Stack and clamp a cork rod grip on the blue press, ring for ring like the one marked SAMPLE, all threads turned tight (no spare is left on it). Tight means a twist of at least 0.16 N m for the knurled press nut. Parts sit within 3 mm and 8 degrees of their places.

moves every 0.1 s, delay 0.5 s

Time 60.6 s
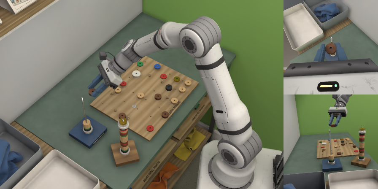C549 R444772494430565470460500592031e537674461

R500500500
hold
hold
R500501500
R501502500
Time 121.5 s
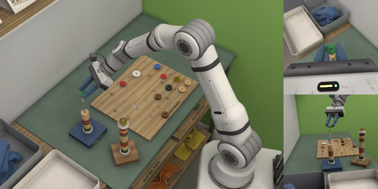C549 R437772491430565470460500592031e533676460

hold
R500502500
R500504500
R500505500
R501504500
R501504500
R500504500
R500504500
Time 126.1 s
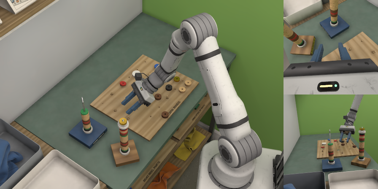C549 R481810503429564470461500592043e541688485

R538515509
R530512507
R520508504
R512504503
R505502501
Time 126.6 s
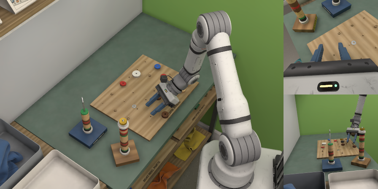C549 R506820509429564470461500592043e555694497

R502501500
hold
hold
hold
R499503500
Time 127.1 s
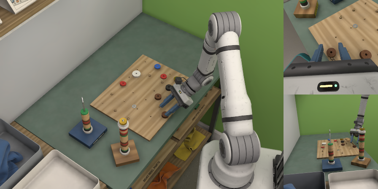C549 R520825512429564470461500592043e565698502

R500508500
R500513500
R500515500
R500513500
R500510500
R500505501
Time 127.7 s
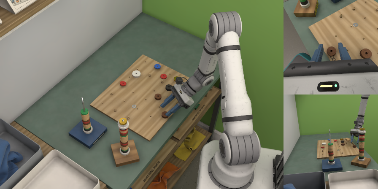C549 R521825512430564470461500592043e565698502

R500502500
hold
R500500499500500500460
R500500500500500500460
R500500500500500500460
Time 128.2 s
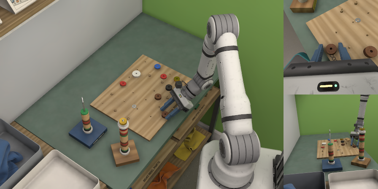C549 R521832512430564470460500592043e565704506

R500500500500500500465
hold
hold
R500499500
R500495500
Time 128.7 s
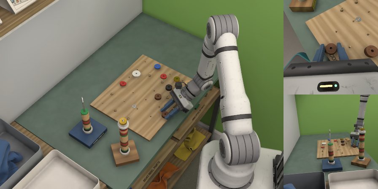C549 R521832512430564470460500592032e564704506

R500490500
R498481499
R493473498
R480467496
R467466492
R457465490
R454465489
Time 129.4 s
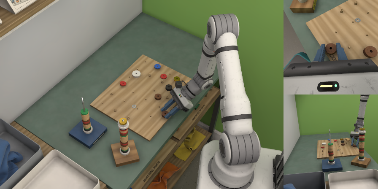C549 R521831512430564470461500592031e565703505

R453464489
R452464488499500501500
R452464488
R452465488
R452465489
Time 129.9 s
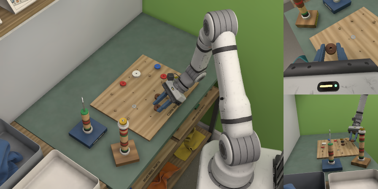C549 R509815509430565470460500592031e558690494

R452465489
R452464489
R452464489500500501500
R452464489
R453466489
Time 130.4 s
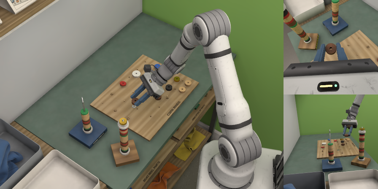C549 R485798504430565469460500592031e547680478

R453471487
R453479486
R459489486
R467498488
R478502491
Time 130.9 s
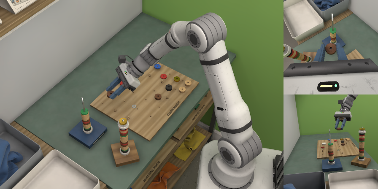C549 R461780498430565469460500592031e541675466

R486502494
R494501497
hold
hold
hold
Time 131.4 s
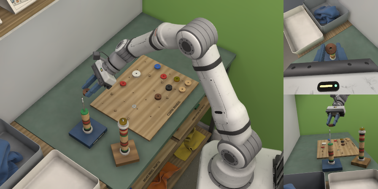C549 R440772492430565469460500592031e534675461

hold
R500501500
R500503500
R500505500
R500505500
R500505500
R500505500
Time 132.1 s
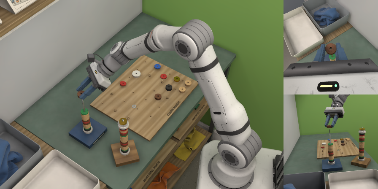C549 R436772491430564470460500592031e532676460

R500505500
R501504500
R501504500
R500505500
R500504500
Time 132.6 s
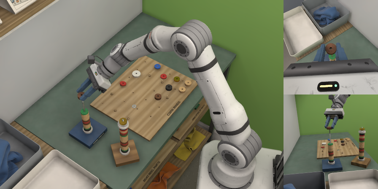C549 R436775491430564470460500592031e531677461

R500502500
hold
hold
R500505500
R500511500
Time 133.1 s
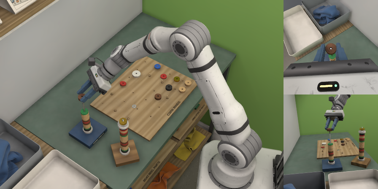C549 R436777491430564470460500592031e530678462

R500521500
R500529500
R500534500
R500534500
R500526500
R501517500500500500512
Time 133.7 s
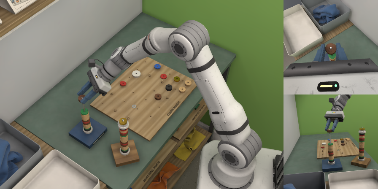C549 R436779491430564470460500592031e529679463

R501507500
R500504500
hold
R500500500
hold
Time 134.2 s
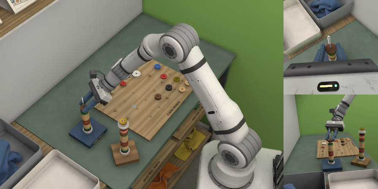C549 R436794491430564469460500592031e523686468

hold
hold
hold
hold
R504499502
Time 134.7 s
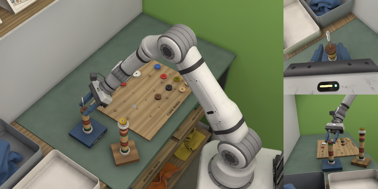C549 R436797491430564469460500592043e522687469

R509499504
R518499509
R526499513
R533502522
R538507529
R540512537
R540515540
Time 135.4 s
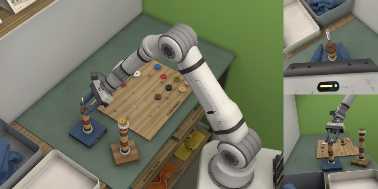C549 R437796491430564470460500592043e523687469

R540516542
R540516542
R540516542
R540516541
R540516542
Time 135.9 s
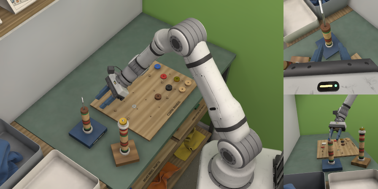C549 R454799503430564470460500592043e531687477

R540516542
R540516542
R540516541
R540516542
R540516542
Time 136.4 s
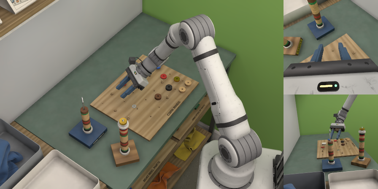C549 R474807523429564469460500592043e540694491

R540516542
R539515541
R538515540
R535514537
R530512531
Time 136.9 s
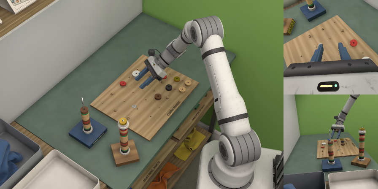C549 R494815544429564469460500592043e552706505

R524509525
R516507517
R510504511
hold
hold
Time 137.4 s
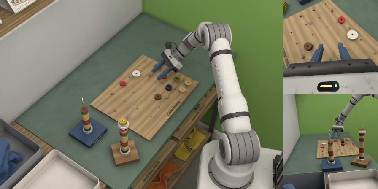C549 R514822564430564469460500592043e563721515

hold
hold
R500500500
R500502500
R500506500
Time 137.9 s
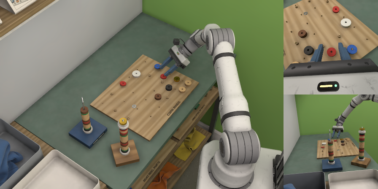C549 R522825572430564469460500592043e568729518

R500511500
R499515500
R499515500501500500500
R500512500
R501508500
hold
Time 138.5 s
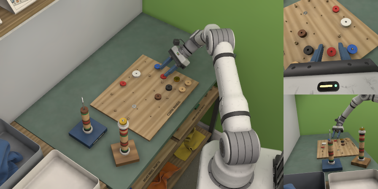C549 R522826572430564469460500592043e568729518

hold
hold
R500499500500500500460
R500500500500500500460
R499500500500500500460
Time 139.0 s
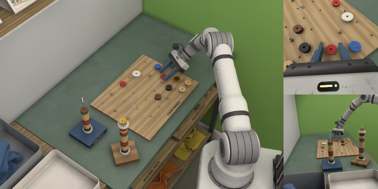C549 R522833572430564470460500592043e568734520

hold
hold
R500500500
R500498500
R500494500
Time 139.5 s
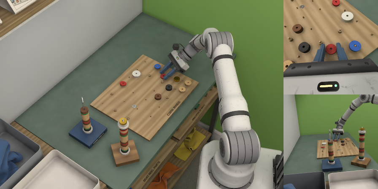C549 R522833572430564470460500592031e568734520

R500487499
R498479497
R492473491
R482471482
R473472472
R468473466
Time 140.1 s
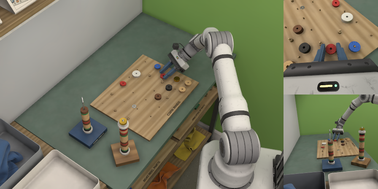C549 R522831572430564470460500592030e568733519

R466474463
R465474463
R464474463
R464474463
R465474463499500500500
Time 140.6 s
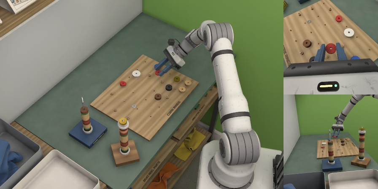C549 R514819564430564470460499592030e564720514

R465474463
R465473463
R465473463
R465474463
R465474463
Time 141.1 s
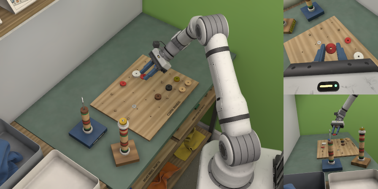C549 R496806546430564470460499592030e554702503

R464474463
R465474462
R465474462
R465473463
R464473463
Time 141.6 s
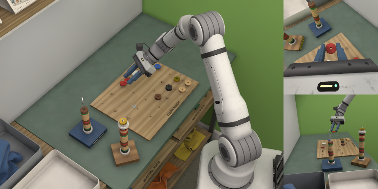C549 R478793528430564470461500592030e546688488

R464474463
R464478465
R463484468
R465492474
R469498480
